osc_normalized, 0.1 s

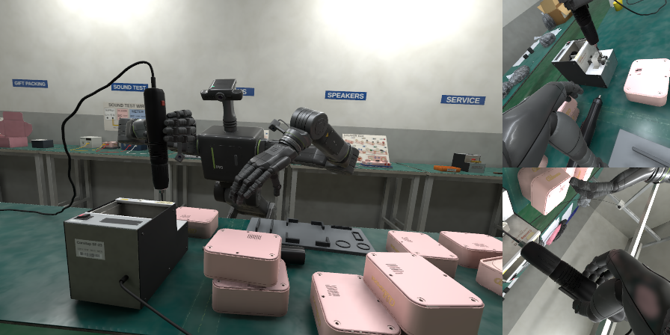R 723 86 274, 99 -11 -4, 11 99 -2, 40, tips 16 21 125, 20 75 126, 4 75 126, -12 74 122, -27 70 109. L 621 285 135, -2 -18 -98, -82 57 -8, 96, tips 15 22 118, 21 -115 119, 4 -116 120, -13 -116 117, -29 -113 96. Base. Camera 1165 436 303, -94 -29 -17, -30 95 5

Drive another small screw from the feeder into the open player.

[-0.001, 0.004, -0.004, 0.000, 0.000, 0.000, 0.50, 0.000, 0.000, 0.000, 0.000, 0.000, 0.000, 0.000, 0.000, 0.000, 0.000, 0.000, 0.000, 0.000, 0.000, 0.000, 0.000, 0.000, 0.000, 0.000, 0.000, 0.000, -1.00, 0.000, 0.000, 0.000, 0.000, 0.000, 0.000, 0.000, 0.000, 0.000, 0.000, 0.000, 0.000, 0.000, 0.000, 0.000, 0.000, 0.000, 0.000]
